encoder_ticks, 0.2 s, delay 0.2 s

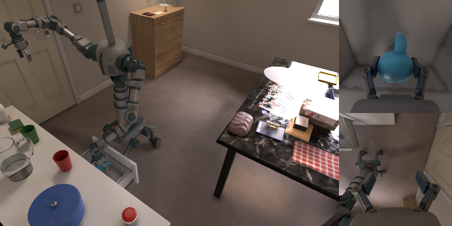R joints 0 118 20 97 119 -97 16, 408 -475 1071, 0 0 -100, 0 -100 0, 96. L joints 41 19 -50 53 39 -69 22, 513 225 452, -1 1 -100, -4 -100 -1, 73. Torso joints 250. Base. Camera 1022 1101 1735, -66 -40 -64, -54 84 3
2053,3388,2271,3155,3402,948,2225,96,2509,2268,1476,2655,2497,1259,2299,73,250,0,0,2048

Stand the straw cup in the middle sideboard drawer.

2052,3389,2271,3154,3402,948,2225,96,2507,2268,1475,2656,2495,1261,2301,96,250,0,0,2048
